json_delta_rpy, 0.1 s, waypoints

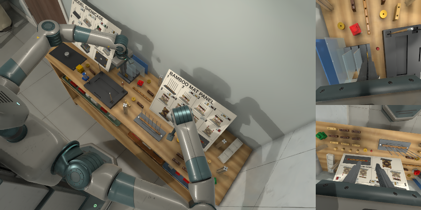R 467 -461 211, 24 -5 -97, 21 98 0, 55. L 669 19 62, 0 0 -100, -98 18 0, 2. Base. Camera 73 -467 1141, 42 15 -89, 50 -86 9

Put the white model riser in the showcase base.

{"right": {"position": {"x": 27.5, "y": -87.4, "z": -10.0}, "rotation": {"roll": 0.0, "pitch": 0.3, "yaw": 0.3}}, "left": {"position": {"x": -81.1, "y": 22.2, "z": 9.7}, "rotation": {"roll": -0.1, "pitch": -0.2, "yaw": -0.5}, "grip": 0.00}, "base": {"forward": -0.1, "left": 0.3, "turn_left": 0.0}}
